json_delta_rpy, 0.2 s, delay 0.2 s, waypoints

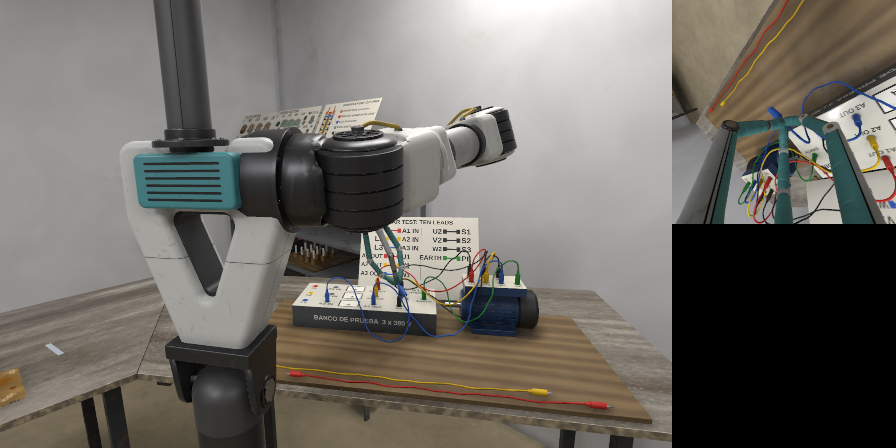R 530 -194 1096, -11 -38 -92, 91 33 -25, 0, tips 0 -3 197, 5 2 200, -5 2 200. Base. Camera -462 -307 1461, 94 26 -21, 26 -97 -3

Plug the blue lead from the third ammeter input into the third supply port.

{"arm": {"position": {"x": 5.7, "y": 94.7, "z": 20.0}, "rotation": {"roll": 7.2, "pitch": -15.3, "yaw": -14.2}, "grip": 0.32, "thumb": {"thumb_x": 0.0, "thumb_y": 25.8, "thumb_z": -11.9}, "index": {"index_x": -39.9, "index_y": -22.0, "index_z": -25.0}, "middle": {"middle_x": 38.9, "middle_y": -22.1, "middle_z": -25.0}}, "base": {"forward": 0.2, "left": -0.7, "turn_left": 0.0}}
